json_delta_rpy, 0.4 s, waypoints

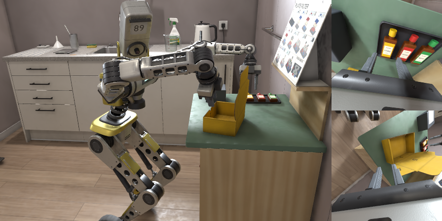R 499 -221 999, 0 57 -82, 0 82 57, 28. L 548 380 875, 10 -33 -94, 96 28 0, 54. Base. Camera 757 -1172 1348, -40 84 -37, 91 41 -4

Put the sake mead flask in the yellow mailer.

{"right": {"position": {"x": 0.1, "y": -0.2, "z": 0.1}}, "left": {"position": {"x": 1.2, "y": 0.0, "z": -39.6}}}
